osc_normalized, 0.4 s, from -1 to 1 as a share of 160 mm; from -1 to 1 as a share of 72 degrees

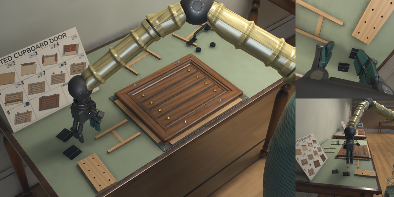R 857 70 91, -1 0 -100, 33 94 0, 69. Base. Camera 200 982 1361, 29 -65 -70, -91 -41 1

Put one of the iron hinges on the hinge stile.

[0.248, 0.274, -0.133, -0.003, -0.005, 0.022, -0.24, 0.000, 0.000, 0.000]
